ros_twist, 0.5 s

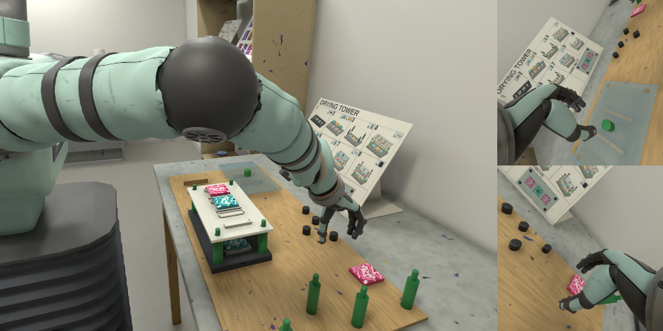R 608 -284 87, 0 0 -100, 100 -1 0, 60, tips 13 3 105, 20 75 106, 5 76 106. L 593 183 132, 0 0 -100, -89 46 0, 37, tips 13 -15 104, 20 -64 105, 5 -64 105. Base. Camera 228 -714 450, 35 86 -37, 93 -37 3

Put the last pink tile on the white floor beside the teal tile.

right_twist: {linear: {x: 0.088, y: -0.092, z: -0.079}, angular: {x: 0.00, y: 0.01, z: 0.02}}
right_gripper: {position: 0.060}
right_thumb: {thumb_x: 0.000, thumb_y: 0.000, thumb_z: 0.000}
right_index: {index_x: 0.000, index_y: 0.000, index_z: 0.000}
right_middle: {middle_x: 0.000, middle_y: 0.000, middle_z: 0.000}
left_twist: {linear: {x: 0.000, y: 0.000, z: 0.000}, angular: {x: 0.00, y: 0.00, z: 0.00}}
left_gripper: {position: 0.036}
left_thumb: {thumb_x: 0.000, thumb_y: 0.000, thumb_z: 0.000}
left_index: {index_x: 0.000, index_y: 0.000, index_z: 0.000}
left_middle: {middle_x: 0.000, middle_y: 0.000, middle_z: 0.000}
cmd_vel: {linear: {x: 0.000, y: 0.000}, angular: {z: 0.000}}
